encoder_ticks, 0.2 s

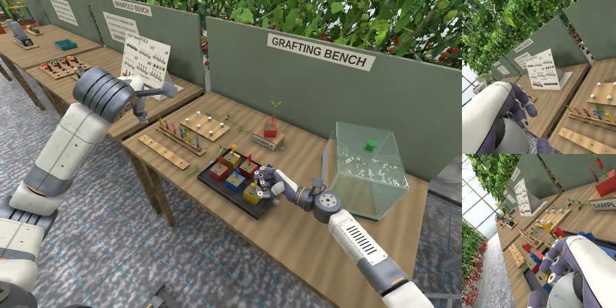R joints 29 20 -46 76 115 -34 -3, 554 58 109, -27 94 -21, 96 28 2, 16, tips 17 25 107, 18 68 107, 6 43 74, -10 40 66, -22 39 60. L joints 34 48 -12 127 15 -100 47, 548 374 343, 35 19 -92, -81 -43 -40, 20, tips 17 -23 106, 17 -71 108, 6 -44 74, -10 -40 66, -21 -39 60. Torso joints 771. Base. Head 15 45. Camera 127 21 665, 69 18 -71, 26 -97 0
2381,2278,1525,2911,3355,1666,2015,16,17,25,107,18,68,107,6,43,74,-10,40,66,-22,39,60,2430,2589,1916,3494,2222,907,2582,20,17,-23,106,17,-71,108,6,-44,74,-10,-40,66,-21,-39,60,771,0,0,2048,2216,2559

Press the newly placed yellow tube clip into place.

2375,2271,1530,2894,3358,1657,2001,16,17,25,107,17,69,108,6,43,74,-10,40,66,-21,39,60,2431,2588,1915,3491,2222,908,2581,20,16,-23,106,16,-72,107,6,-44,74,-10,-40,65,-21,-39,60,770,0,0,2048,2216,2559
